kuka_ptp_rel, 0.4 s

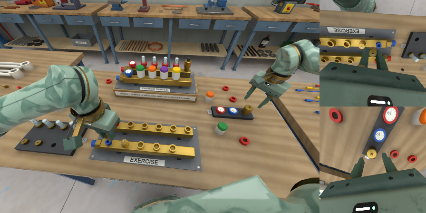R joints 123 86 -125 99 -119 97 -128, 393 -516 983, 0 1 -100, 94 35 0, 52. L joints 78 31 -72 126 132 -135 112, 357 104 1017, 1 1 -100, 50 87 2, 20. Torso joints 349. Base. Head -14 50. Camera 137 -18 1382, 62 -15 -77, -24 -97 0

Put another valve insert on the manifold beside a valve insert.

R: PTP_REL {A1 0.20, A2 0.07, A3 0.11, A4 0.13, A5 -0.17, A6 0.36, A7 -0.09}
L: PTP_REL {A1 0.65, A2 -14.43, A3 -5.33, A4 -4.96, A5 -4.42, A6 1.65, A7 8.08}
L: GRIP(0.0)
SET_torso({t1 -1.2})
